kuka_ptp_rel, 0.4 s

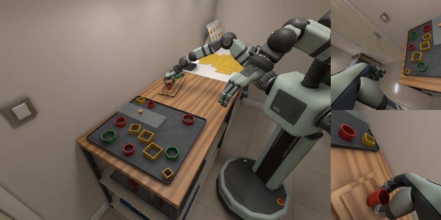R joints 145 37 -34 81 -7 -15 -17, 495 -609 918, 0 -2 -100, 88 -48 1, 29, tips 12 18 105, 20 60 105, 5 60 105, -8 35 47. L joints 156 -1 55 62 73 -42 -30, 519 40 1224, 0 0 -100, -100 0 0, 81, tips 13 10 103, 18 -89 104, 3 -89 105, -11 -90 102. Torso joints 652. Base. Camera 895 395 1547, -27 -73 -63, -94 35 0

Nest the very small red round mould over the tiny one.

R: PTP_REL {A1 -0.88, A2 0.49, A3 0.33, A4 0.37, A5 -0.16, A6 1.22, A7 -0.16}
R: GRIP(14.5)
